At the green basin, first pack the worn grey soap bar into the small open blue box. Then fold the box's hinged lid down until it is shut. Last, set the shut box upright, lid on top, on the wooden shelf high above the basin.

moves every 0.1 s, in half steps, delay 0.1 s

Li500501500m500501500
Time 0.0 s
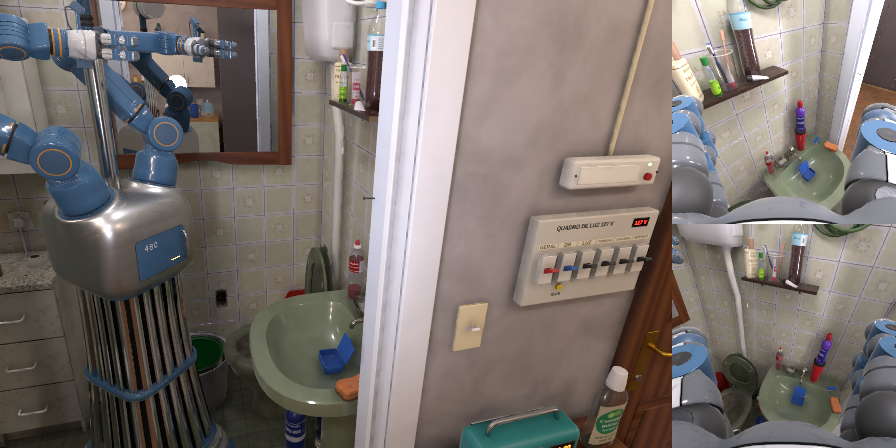C522 R374505532583507556556496417115t500428616i515570617m485570617e257529501 L404505638591507459459502409115t500572616i515429617m485429617e306509601

L500502500t500495500i500506500m500506500
L500506500t500488500i500512500m500512500
L500506500t500488500i500511500m500511500
Lt500490499i500511499m500511499
Lt500490499i500511499m500511499
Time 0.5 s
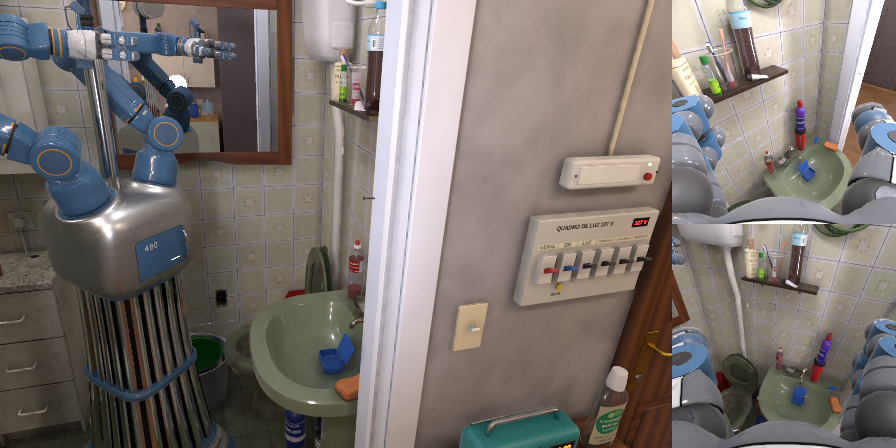C522 R374505532583507556556496417115t500428616i515570617m485570617e257529501 L404506638591507459459502409098t500561616i515441618m485441618e306509601

Lt500489500i500511500m500511500
Lt500488500i500512500m500512500
L500500500t500488500i500512500m500512500
R500504500 L500506500t500488500i500512500m500512500
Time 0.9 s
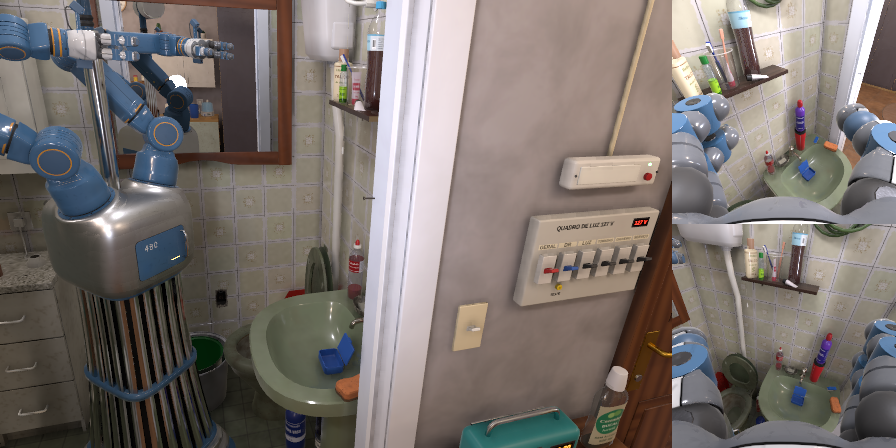C522 R374505532583507556556496417115t500428616i515570617m485570617e257529501 L404506638591507459459502409073t500549616i515453617m485453617e306509601

R500512500e500514500 L500514500t500489500i500510500m500510500e500514500
R500520500e500524500 L500520500t500496500i500503500m500503500e502524500
R500528500e500530502 L500526500i500501500m500501500e502530500
R500534500e500534500 L500534500t500498500i500501500m500501500e500534500
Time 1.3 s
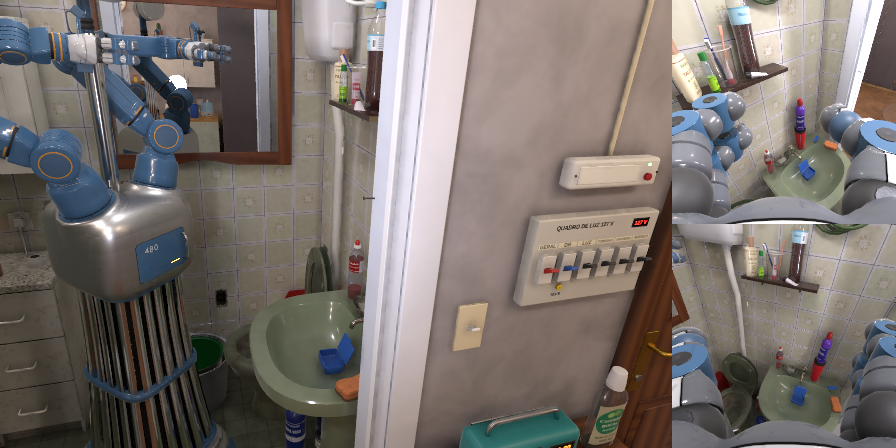C522 R374508532583507556556496417115t500428616i515570617m485570617e257532501 L404509638591507459459502409054t500539616i515462617m485462617e306512601

R500542500e500540498 L500542500t500491498i500507499m500507499e498540500
R500548500e498544498 L500548500t500497500i500503500m500503500e498542500
R500548500e498544498 L500548500t500495499i500505499m500505499e498542500
R500542500e500540500 L500542500t500501500i500500501m500500501e500540500
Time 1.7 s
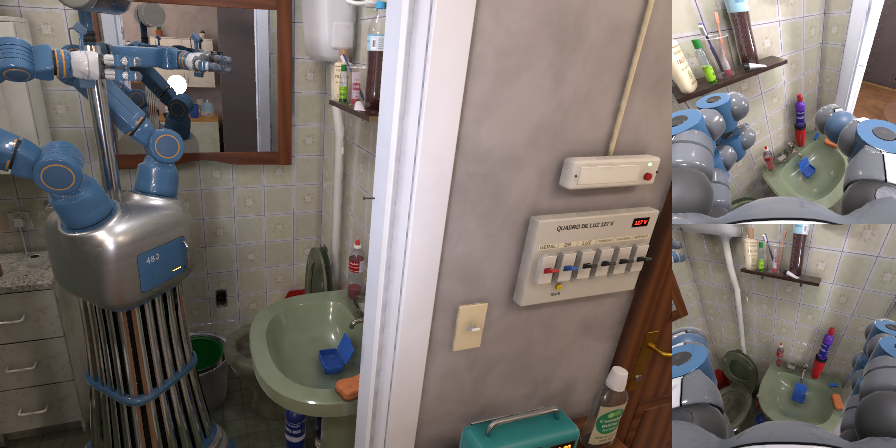C522 R374519532583507556556496417115t500428616i515570617m485570617e257543501 L404520638591507459459502409047t500535616i515466617m485466617e305523601

R500540500e500540500 L500540500i500499500m500499500e500540500
R500540500e500540500 L500540500i500499500m500499500e500540500
R500538500e500538502 L500538500e500540500
R500538500e500538502 L500538500e500540500
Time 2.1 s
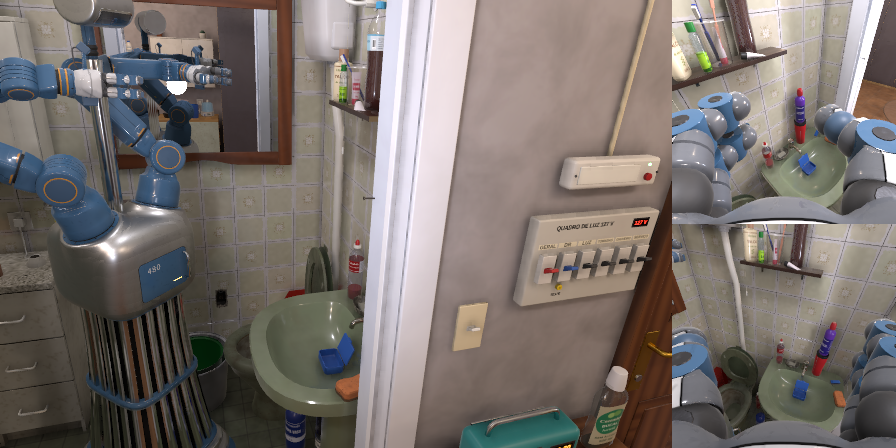C522 R374528532583507556556496417115t500428616i515570617m485570617e257552501 L404529638591507459459502409047t500535615i515466617m485466617e305532601

R500540500e500540500 L500540500e500540500
R500538500e500540500 L500540500e500540500
R500540500e500540500 L500540500e500540500
R500540500e500540500 L500540500e500540500
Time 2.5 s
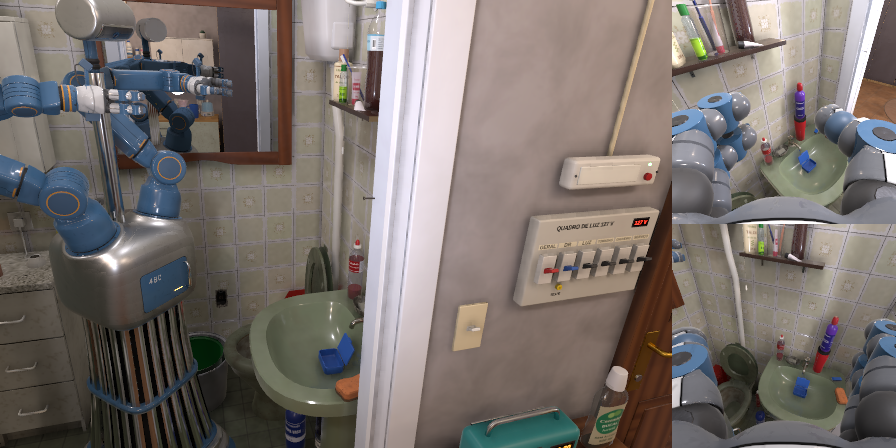C522 R374536532583507556556496417115t500428616i515570617m485570617e257559501 L404537638591507459459502409047t500535615i515466617m485466617e305538601

R500538500e502538500 L500538500e500540500
R500536500e502538500 L500536500e502538500
R500540502e500540500 L500540500e500538500
R500540502e500538500 L502540500e500538500
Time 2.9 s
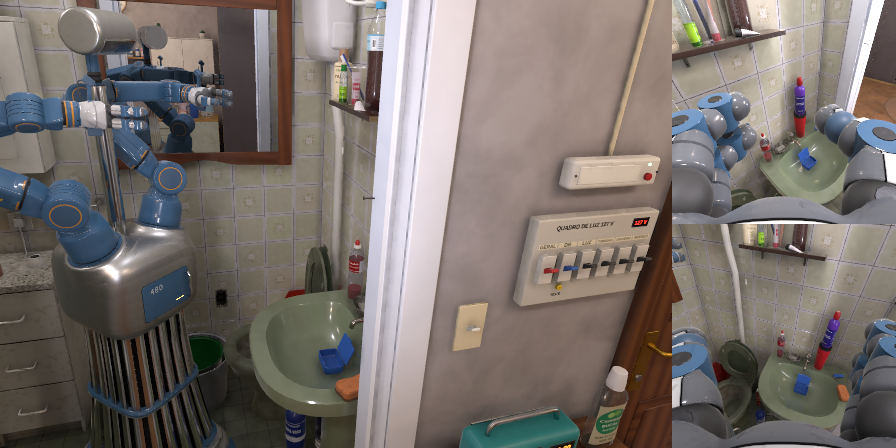C522 R374544532583507556556496417115t500428616i515570617m485570617e257567501 L404545638591507459459502409047t500535615i515466617m485466617e305547601

R500538500e500538500 L500538500e500538500
R500536500e500538500 L500536500e500538500
R500536500e502538500 L500536500e500538500
R500538500e500538500 L500538500e500538500
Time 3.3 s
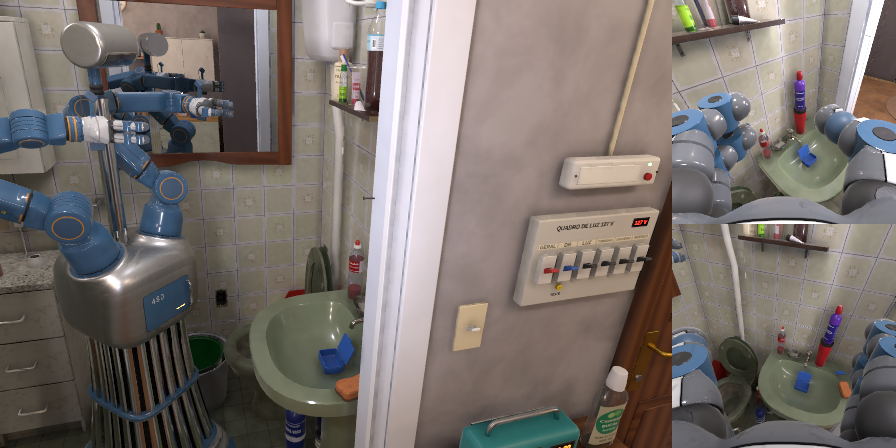C522 R374553532583507556556496417115t500428616i515570617m485570617e257576501 L404554638591507459459502409047t500535615i515466617m485466617e305556601

R502538500e500536502 L500538502e500538500
R500538500e500538502 L500538502e500540500
R500538500e500540500 L500538500e500540500
R500540500e500540498 L500540498e500540500
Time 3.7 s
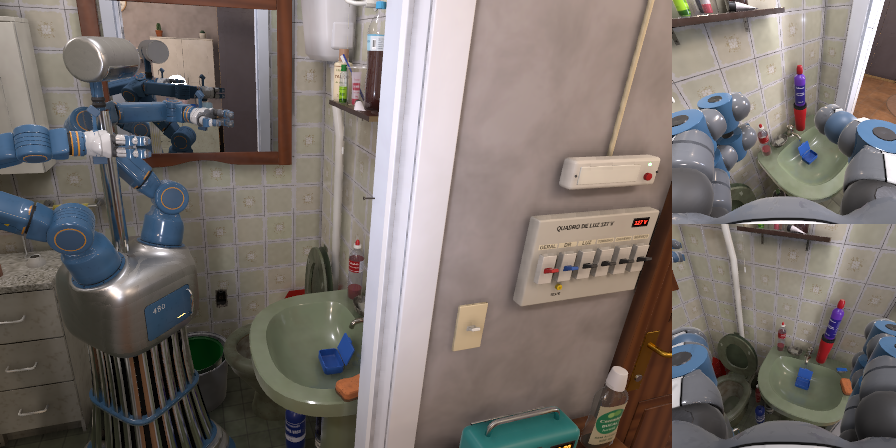C522 R374562532583507556556496417115t500428616i515570617m485570617e257584501 L404563638591507459459502409047t500535615i515466617m485466617e305564601

R500538500e500538500 L500538500e500538500
R500538500e500538500 L500538500e500538500
R500536500e500538500 L500536500e500538500
R500538500e500538500 L500538500e500538500
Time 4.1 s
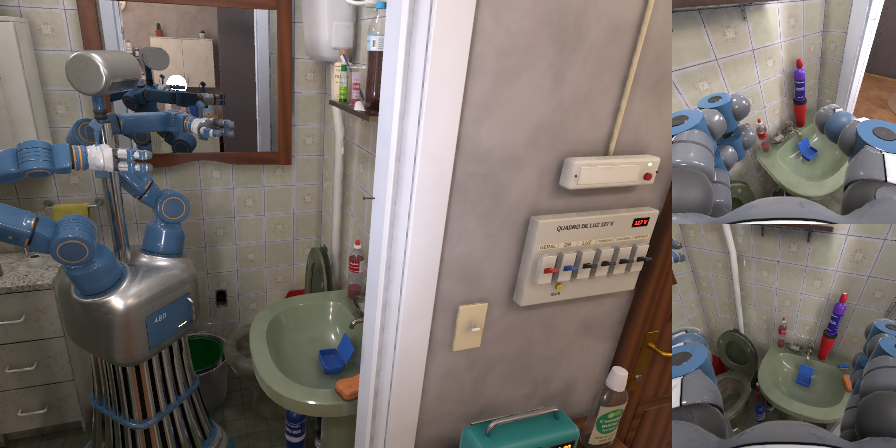C522 R374570532583507556556496417115t500428616i515570617m485570617e257593501 L404571638591507459459502409047t500535615i515466617m485466617e305573601

R500538500e500538500 L500538500e500538500
R500536500e500538502 L500536500e502538500
R500530500e502534502 L500530500e504538500
R500522500e502528502 L500522500e504532500
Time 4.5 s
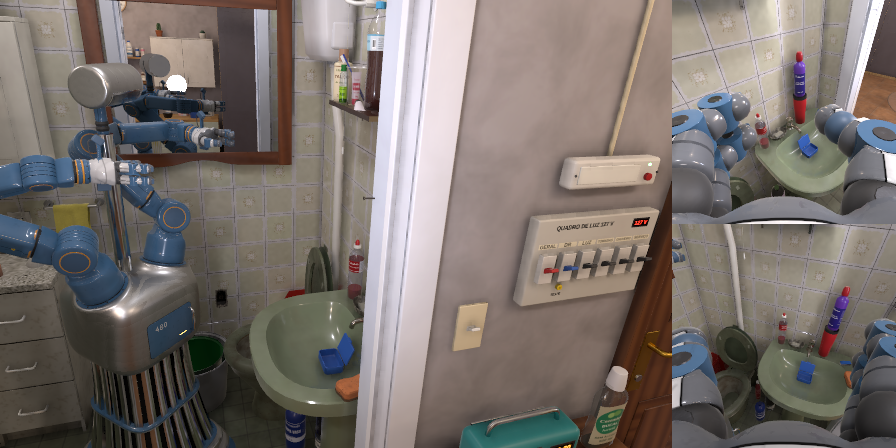C522 R374580532583507556556496417115t500428616i515570617m485570617e257604501 L404581638591507459459502409047t500535615i515466617m485466617e305584601

R500514500e502518502 L500514500e502520500
hold
hold
hold
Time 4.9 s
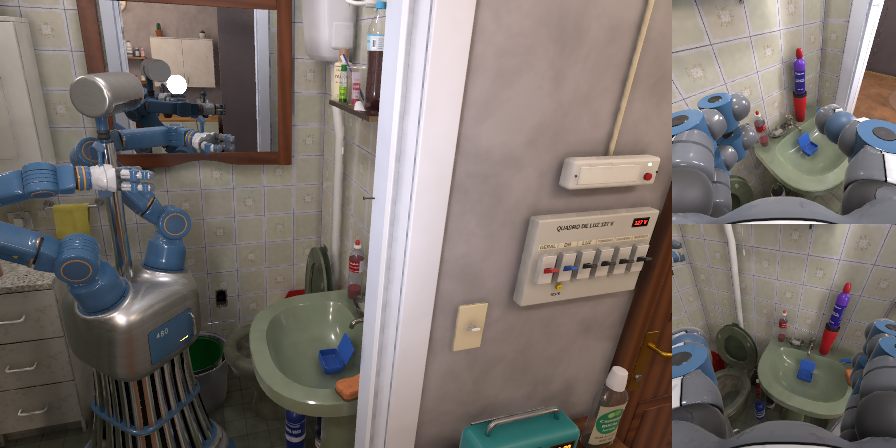C522 R374582532583507556556496417115t500428616i515570617m485570617e257606502 L404583638591507459459502409047t500535615i515466617m485466617e306586601

L502502500
L506502502
L514504505502500502500
L525504506504500504500
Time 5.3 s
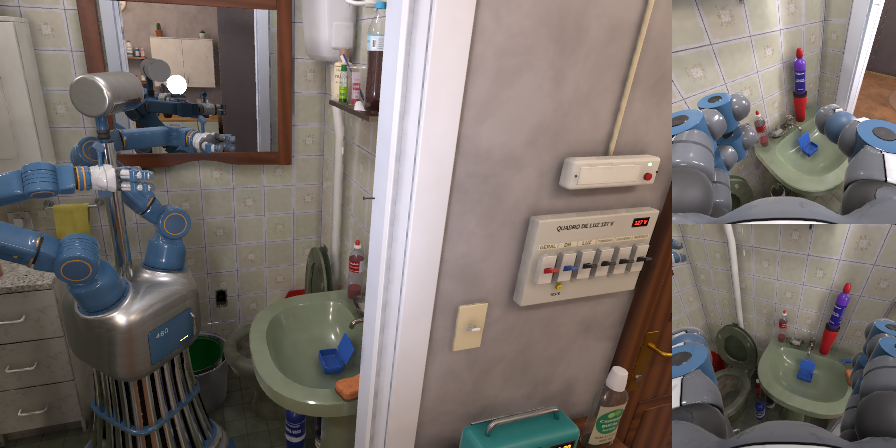C522 R374582532583507556556496417115t500428616i515570617m485570617e257606502 L405583638591507459459502409047t500535615i515466617m485466617e306586601

L533504508506498506500e513486519
L539508509509498507500e518482523
L547510512509496509500e524478526
L557514516511496509500e530474528
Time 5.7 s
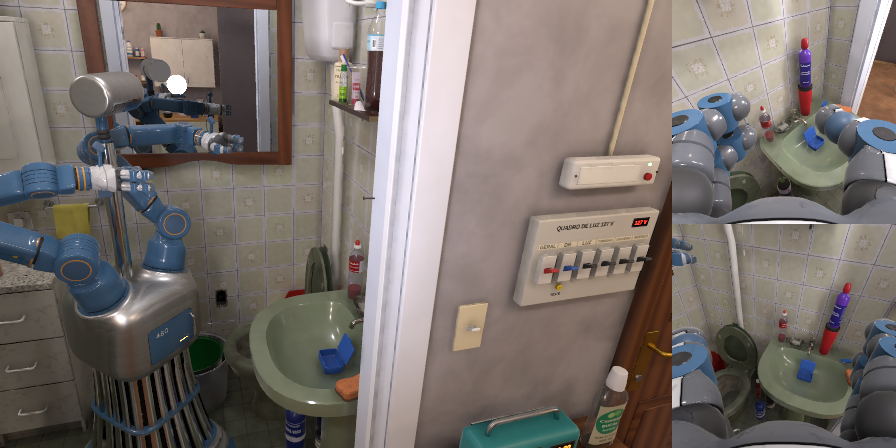C522 R374582532583507556556496417115t500428616i515570617m485570617e257606502 L413585640591514460459506409047t500535615i515466617m485466617e309582605

L565518515511496511500e538470531
L573520516511494511500e543470533
L579524516513492511500e549470534
L587528513515494513500e555470536
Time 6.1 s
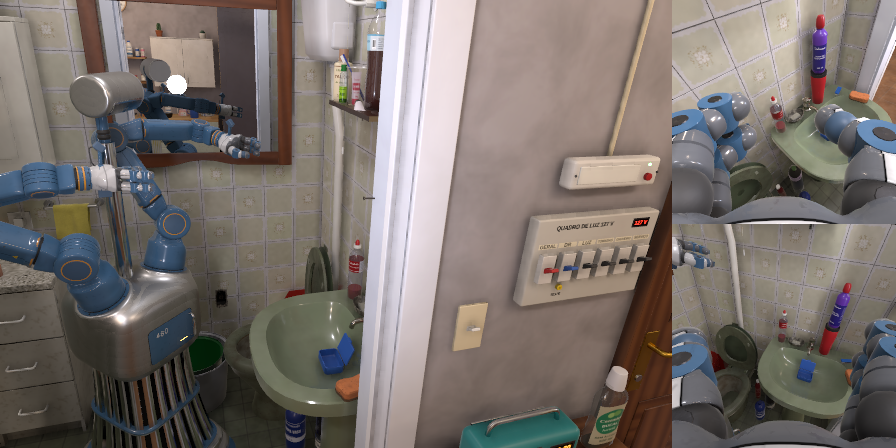C522 R374582532583507556556496417115t500428616i515570617m485570617e257606502 L431590644590527467463511408047t500535615i515466617m485466617e321574614

L593534509517494513500e563470539
L599538505517494511500e567472541
L602540498519496509500e573476543
L608544490519498509500e582482544
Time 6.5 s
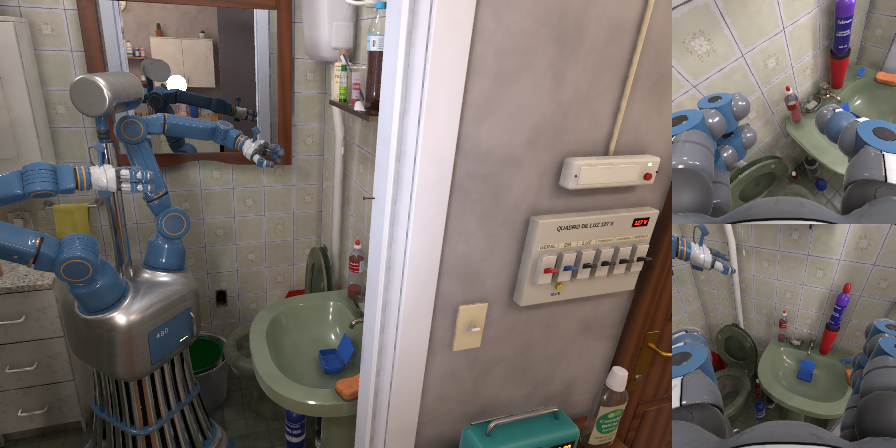C522 R374582532583507556556496417115t500428616i515570617m485570617e257606502 L453598644588539474464520409047t500535615i515466617m485466617e336568624

L611546482519500507500
L612550471516500505500
L609554462516500503500
L609554452514502501500
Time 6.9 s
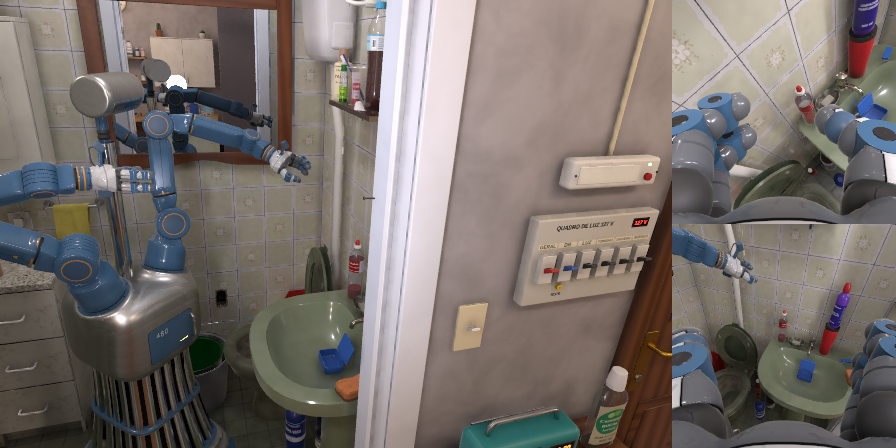C522 R374582532583507556556496417115t500428616i515570617m485570617e257606502 L477609638586546479462530412047t500535615i515466617m485466617e357566633

L606556442512502499500
L603556432510502495500
L597556424508502493500
L588554417
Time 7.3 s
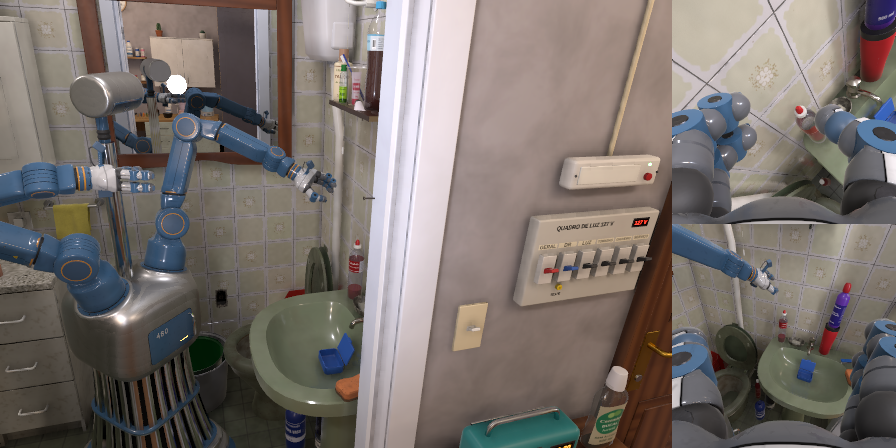C522 R374582532583507556556496417115t500428616i515570617m485570617e257606502 L500622623587546480461538416047t500535615i515466617m485466617e381571641

L582550414502500494500e604544522
L573548410499498492500e602554522
L566546415494494494500e598562519
L556544414492494495500e593568511
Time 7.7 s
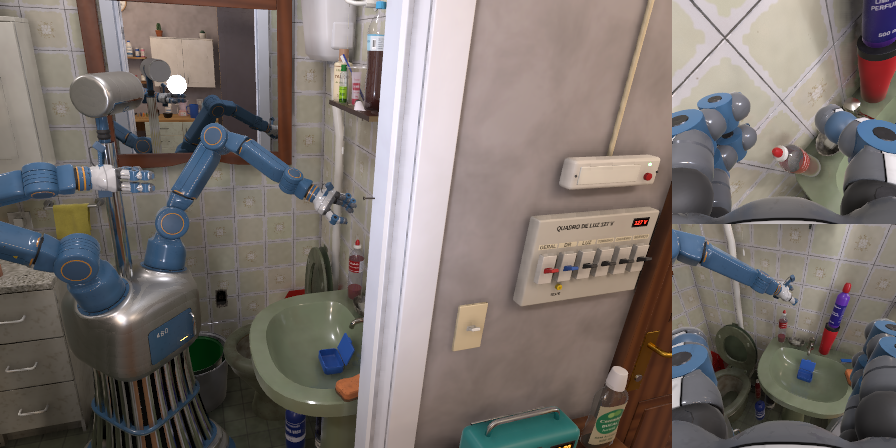C522 R374582532583507556556496417115t500428616i515570617m485570617e257606502 L515632606589543481463539415047t500535615i515466617m485466617e398579644

L546544418492492497500e589572505
L538544425488488499500e582578502
R500500500 L531546433486484501500e576582496
L524548444486484503500e568582491
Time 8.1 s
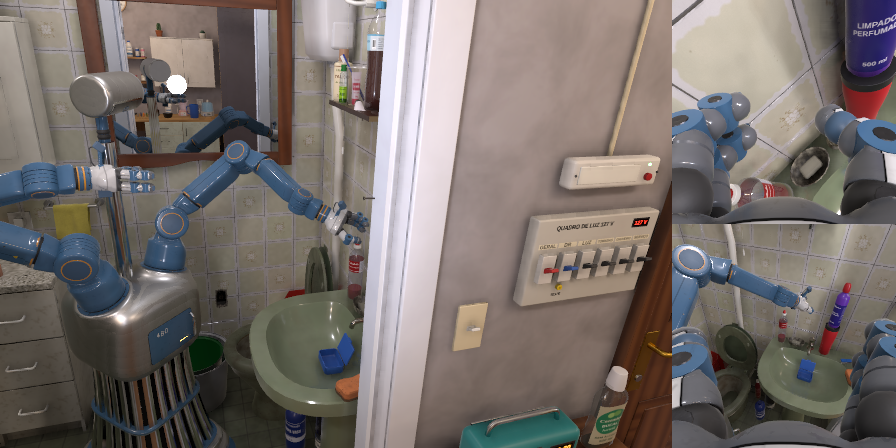C522 R374582532583507556556496417115t500428616i515570617m485570617e257606502 L525644587590541486472530409047t500535615i515466617m485466617e422599645

L516550451486482507500e561584487
L509554459487480511500e555586486
L506556467487480513500e547584482
L500558476489480515500e539582481
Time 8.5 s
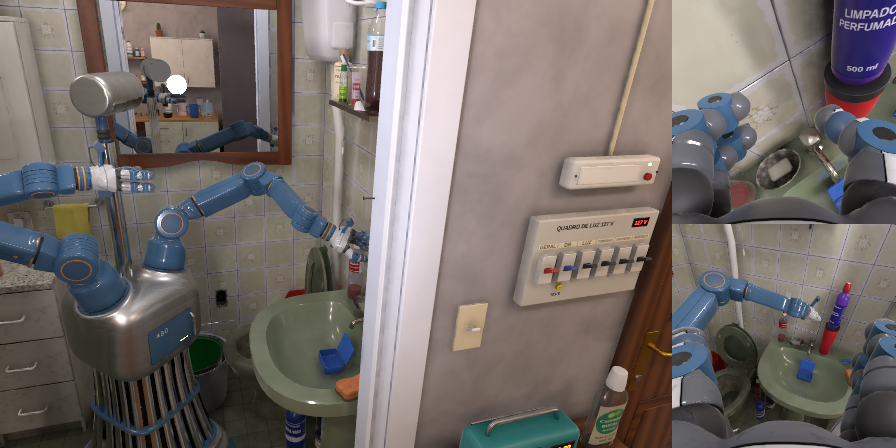C522 R374582532583507556556496417115t500428616i515570617m485570617e257606502 L528655578588547495484519403047t500535615i515466617m485466617e434618641

L495562488489476517500e533582481
L494566506489472519500e527578482
L492572521492470521500e519576487
L486574529492470523500e513572491
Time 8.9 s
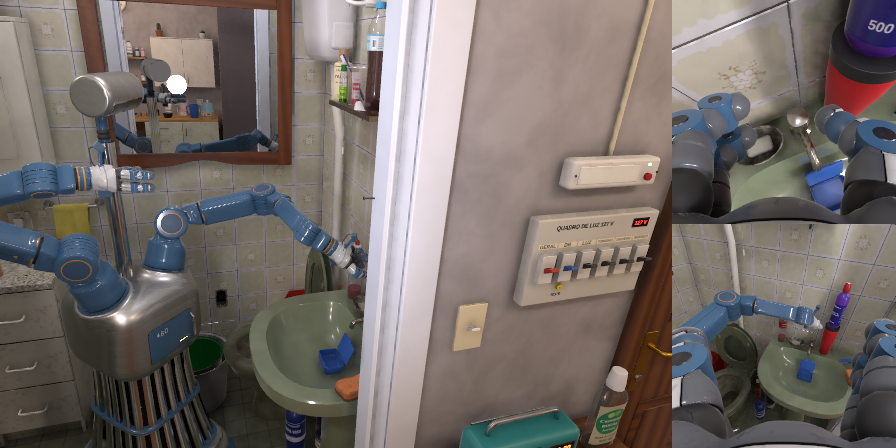C522 R374582532583507556556496417115t500428616i515570617m485570617e257606502 L527668577581558506499511401047t500535615i515466617m485466617e439631638

L482570533494472525500e508570495
L480566530496474522500e507564489
L476564526496476522500e503558490
L476558524496478520500e500552494
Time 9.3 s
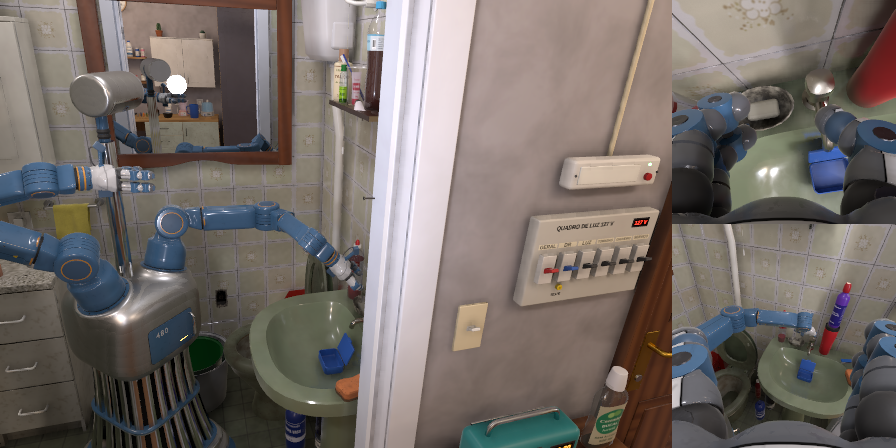C522 R374582532583507556556496417115t500428616i515570617m485570617e257606501 L522686585565573520521508402047t500535615i515466617m485466617e441650636

L476550522497480518500e499544492
L475544520499484518500e498536494
L479538516499486516500e497532492
L483530511499490512500e498522496
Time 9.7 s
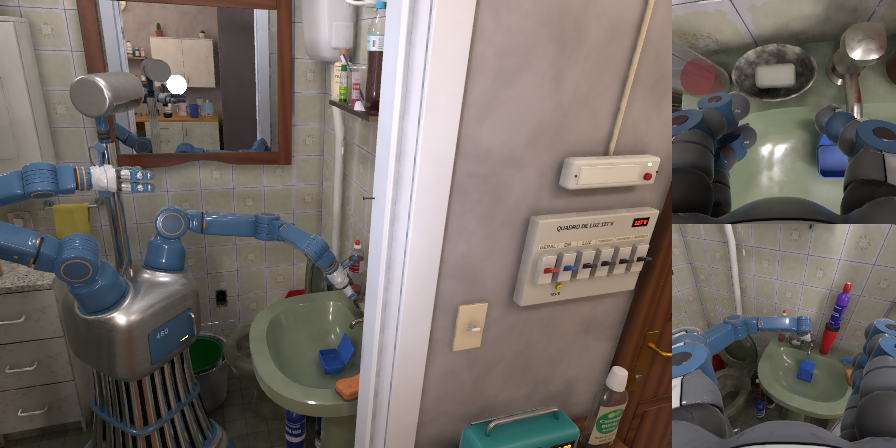C522 R374582532583507556556496417115t500428616i515570617m485570617e257606502 L517696589551582526532510406047t500535615i515466617m485466617e441659635

L486520507499492508500e498514498
L492512505500494506500e498512496
L496504502
hold
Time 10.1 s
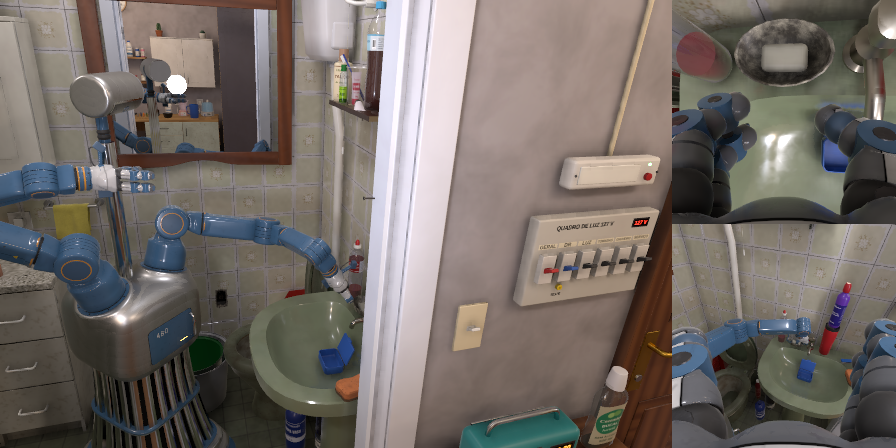C522 R374582532583507556556496417115t500428616i515570617m485570617e257606502 L515699590546584528535512407047t500535615i515466617m485466617e441661634

hold
L502500500
L512504505
L527508512
L542512521
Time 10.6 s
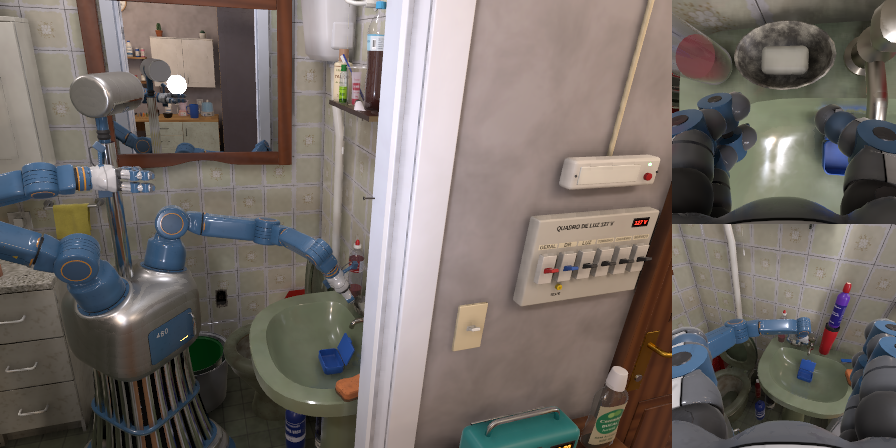C522 R374582532583507556556496417115t500428616i515570617m485570617e257606502 L517700591546584529535512407047t500535615i515466617m485466617e441661633

L552514524
L554516526
L552520526500500498500
L542524519
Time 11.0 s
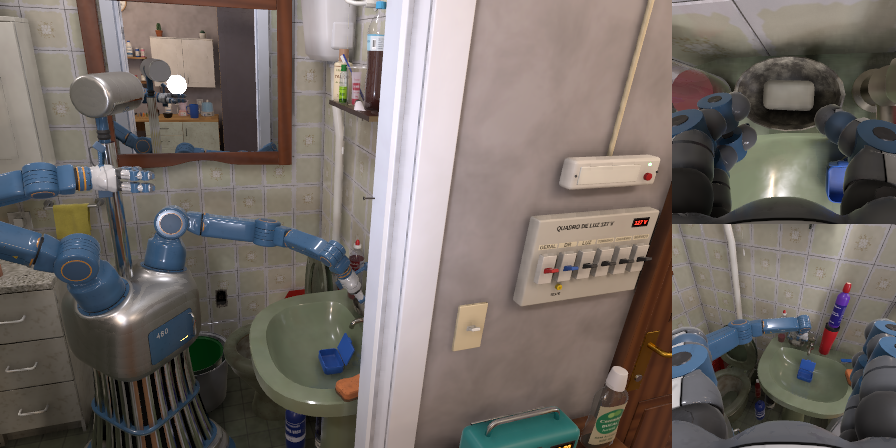C522 R374582532583507556556496417115t500428616i515570617m485570617e257606502 L529703597546584529535512407047t500535615i515466617m485466617e442660628

L529528512
L517528507
L508522501
L504512502
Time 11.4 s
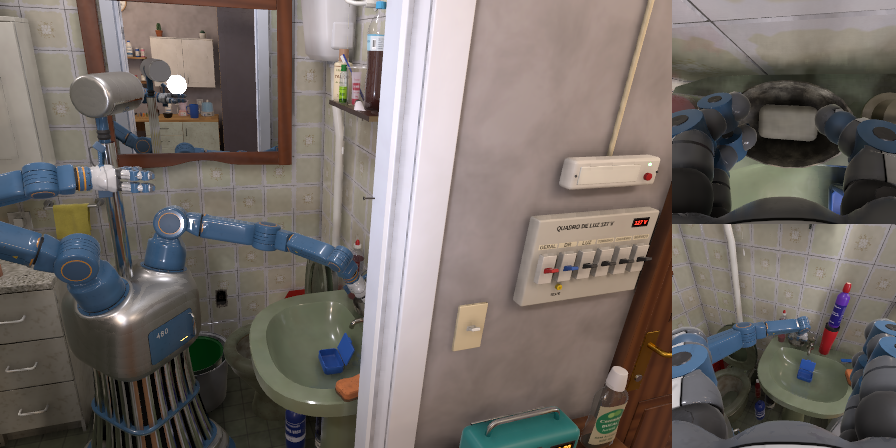C522 R374582532583507556556496417115t500428616i515570617m485570617e257606502 L535710599547584529535512407047t500535615i515466617m485466617e442662622

hold
L500500500
hold
hold
L498502500
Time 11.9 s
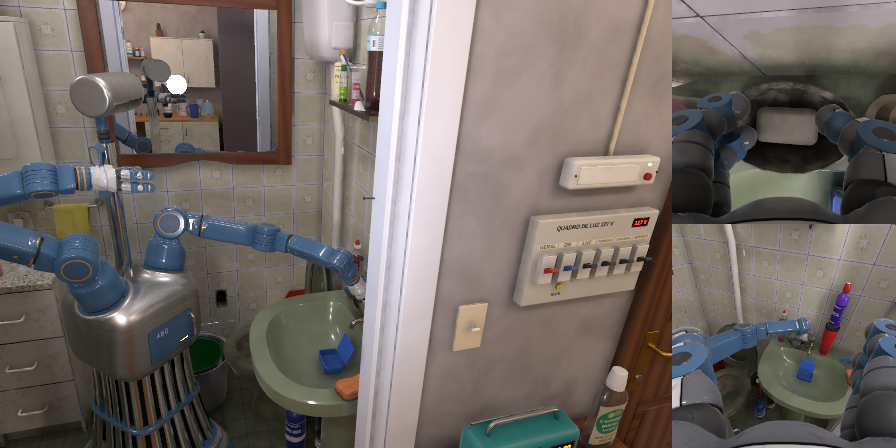C522 R374582532583507556556496417115t500428616i515570617m485570617e257606502 L535710599547584528535512407047t500535615i515466617m485466617e442662621

L498506500
L500508500
L500508500
L500508498
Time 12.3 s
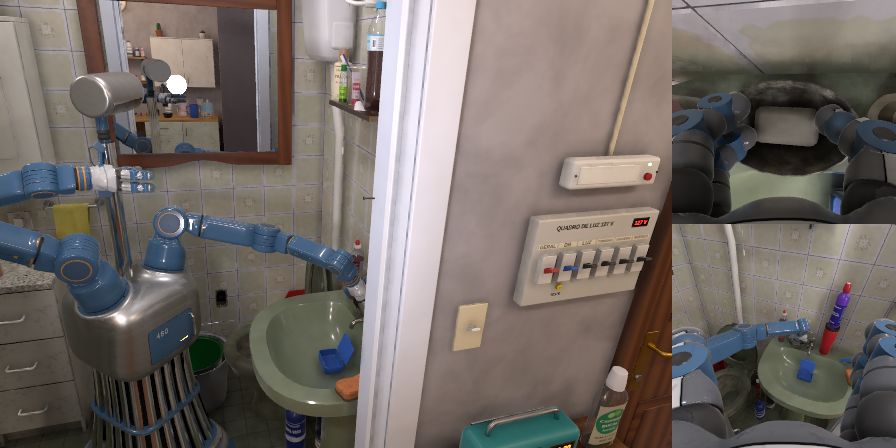C522 R374582532583507556556496417115t500428616i515570617m485570617e257606502 L535712599547584528535512407047t500535615i515466617m485466617e442663621

L500508500
L498510500
L498512500
Lt500501501
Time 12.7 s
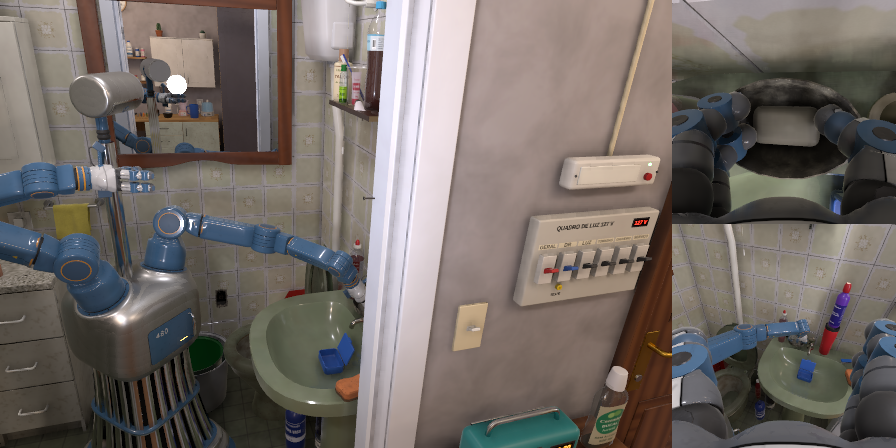C522 R374582532583507556556496417115t500428616i515570617m485570617e257606502 L535713599547583528535512407047t500535615i515466617m486466617e442663621

L500500500t500502501
Lm498499501
Lm498499501
Lt500502501
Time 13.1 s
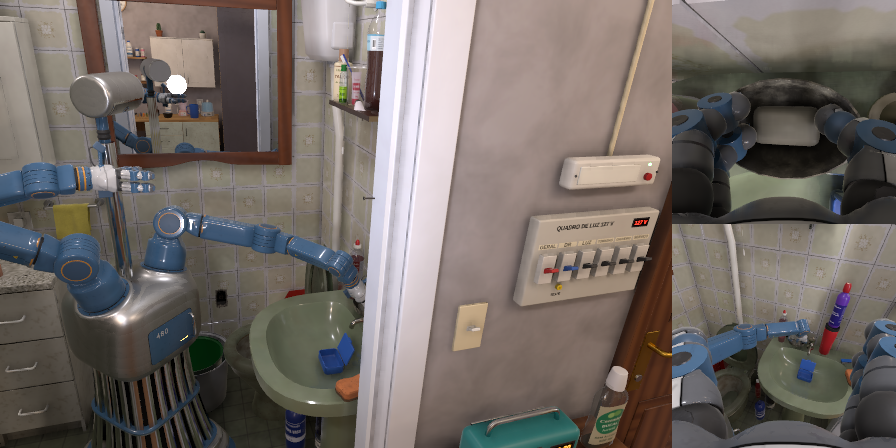C522 R374582532583507556556496417115t500428616i515570617m485570617e257606502 L535713599547584528535512407047t500535616i515466617m485466617e442663621

hold
Lm498499500
Lt500495500i500505500m499506500
L500504500498502500500t500494500i500511500m499511500
Lm500506500
L500506502500500502500t500494499i500505500m500501499
Lt500493499i500504500
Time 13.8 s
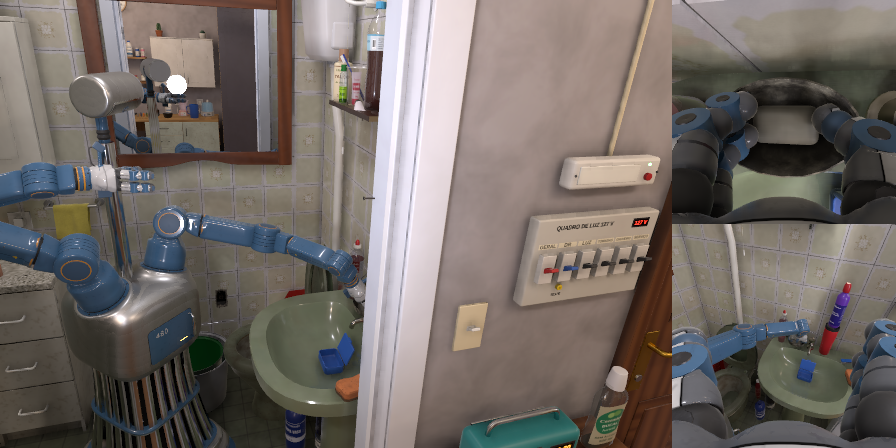C522 R374582532583507556556496417115t500428616i515570617m485570617e257606502 L535713599547584527534511407041t500533617i515473617m485467619e442663622

Lt500493499
Lt500493499
Lt500497498i500501499m500506498
Lt500495498i500503499m500508498
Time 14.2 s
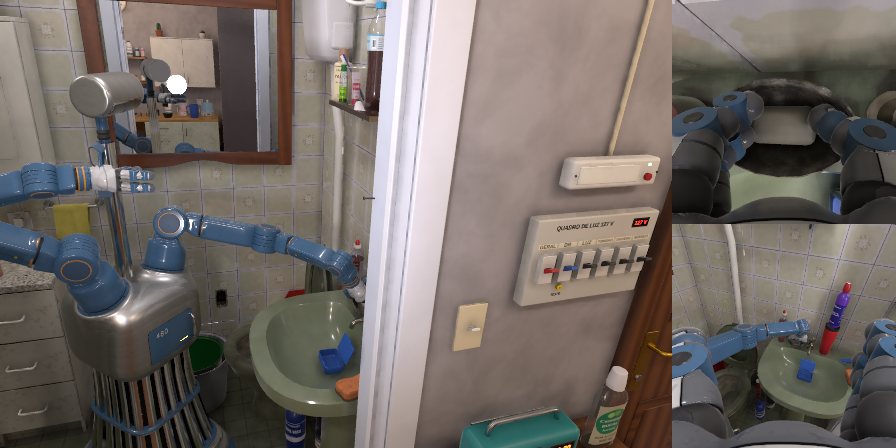C522 R374582532583507556556496417115t500428616i515570617m485570617e257606502 L535713598547584527535511407038t500530617i515476617m485464618e442663621

L500502502t500493497i500504498m500511498
L500490502
L500478502
L500466500t500497499i500499500m500508498
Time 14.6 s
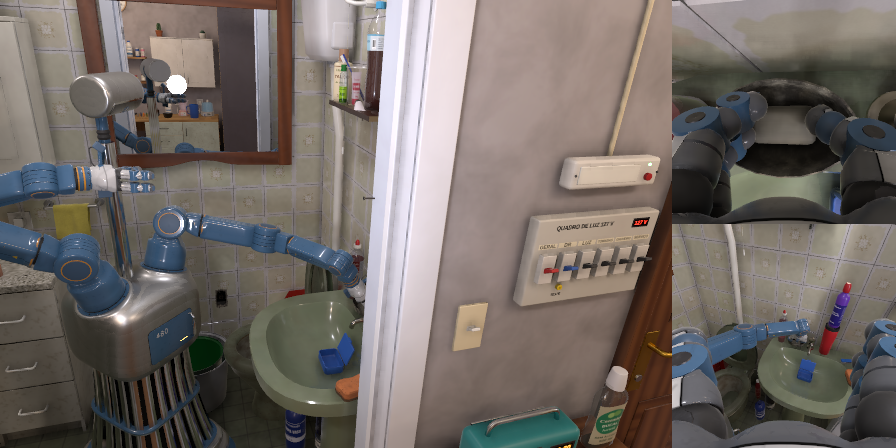C522 R374582532583507556556496417115t500428616i515570617m485570617e257606502 L535712599546584528535512407033t500528615i515479616m484465619e442662622

L498460500t500499499i500498501m500506498
L500460500
L498460500
L488460495
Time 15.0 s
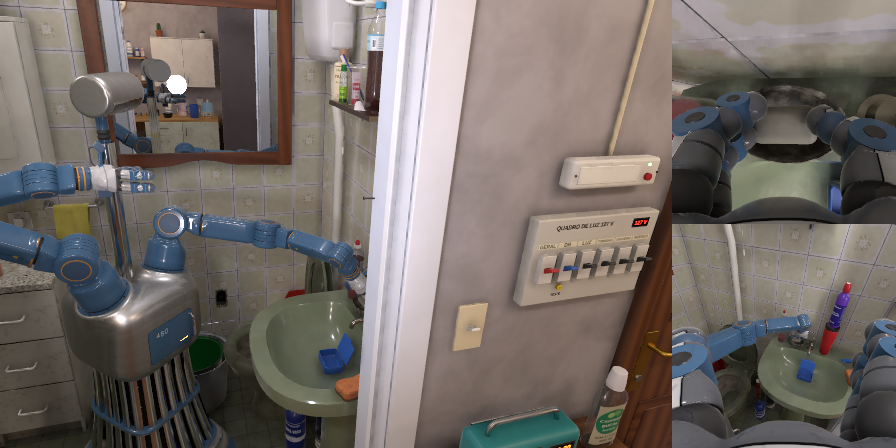C522 R374582532583507556556496417115t500428616i515570617m485570617e257606502 L535704599547584528535512407035t500529615i515478616m484466618e443659623

L475462490
L452480482
L434496473e491516545
L425506470t500496499m501506498
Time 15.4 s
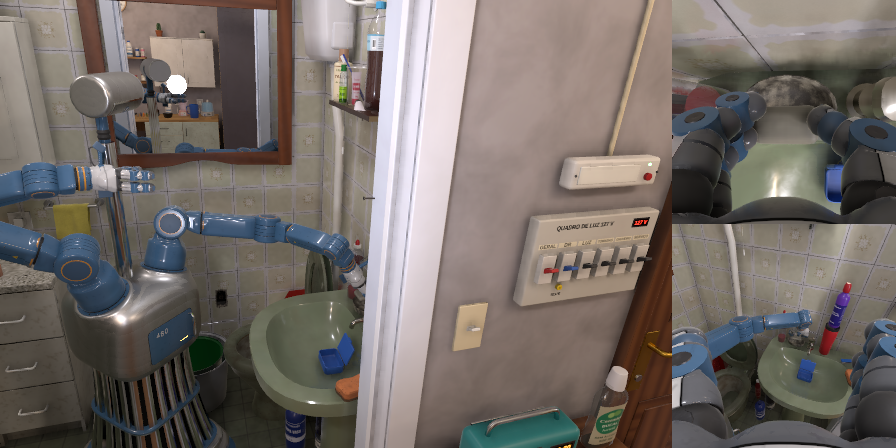C522 R374582532583507556556496417115t500428616i515570617m485570617e257606501 L527697596547584528535512407035t500530615i515478617m484466618e442657631

L423508466t500495499i500501499
L427514461m501507498
L433522459t500494498i500502499
L446536452502500502500t500493498m501508498e499528484
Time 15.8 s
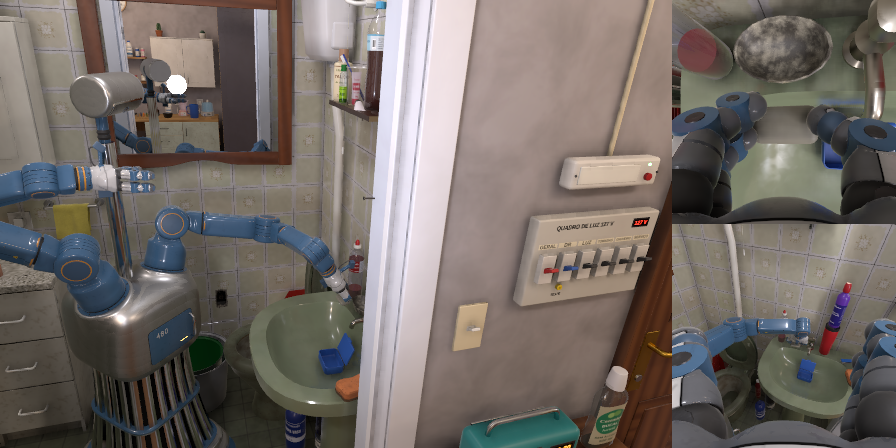C522 R374582532583507556556496417115t500428616i515570617m485570617e257606501 L512699589547584528535511407035t500529616i515479616m484466618e440660636

L462548447502502502500e502532468
L480556443502502504500t500495498e502530454
L494560444504502504500t500497499i500498501m501506498e502528444
L504562444t500498499
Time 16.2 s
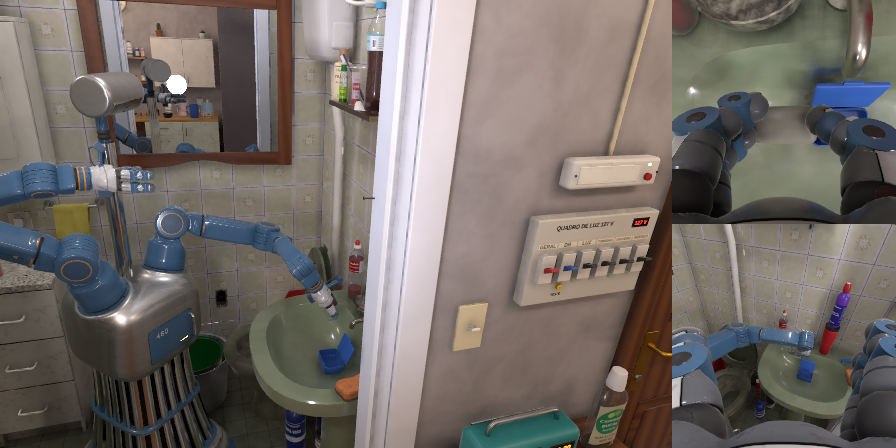C522 R374582532583507556556496417115t500428616i515570617m485570617e257606502 L503709578546584528533513407033t500528616i515480615m484465618e440666630

L506562445502502502500t500497499
L506558451502504502500i500499500
L505550456502504502500t500495498i500501499m501507498
L503538466502502500500
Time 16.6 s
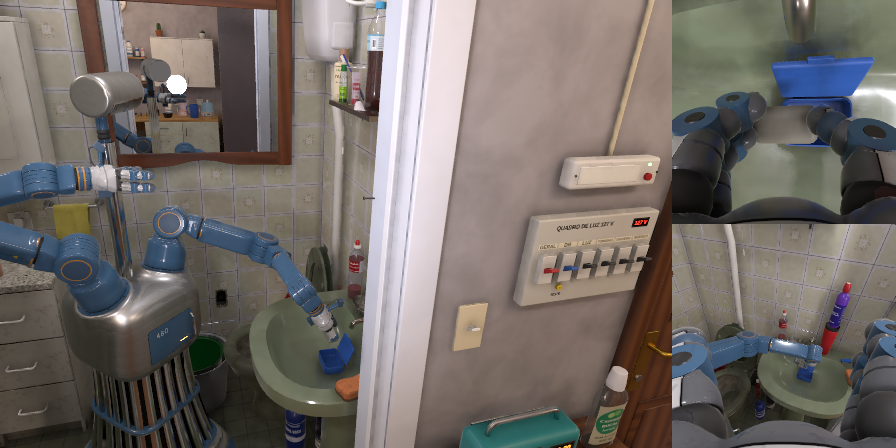C522 R374582532583507556556496417115t500428616i515570617m485570617e257606502 L505724565545584530531517406035t500529616i515478616m484466618e440672612

L502524478t500494498i500502500m501508498
L501512490t500495498i500501500
L502502498500500500500t500497499i500499501m501506499
Lt500498499i500498501m501505499
